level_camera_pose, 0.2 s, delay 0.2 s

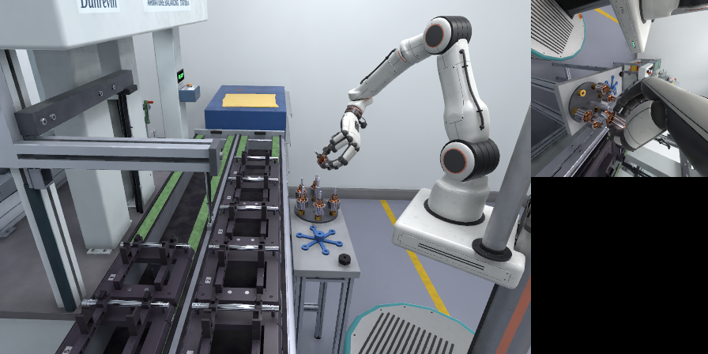R 241 526 1219, -74 67 -11, 28 16 -95, 38, tips 22 38 176, 33 97 178, 9 97 178, -14 60 80, -31 60 72. Base. Camera 1494, 0 44 90, 100 -1 0
R560631555426567489528516405038t500500500i500500500m500500500r500500500l500500500 B500500500

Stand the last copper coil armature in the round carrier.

R569643556416540464542505409023t503532490i498483496m499482493l501499500
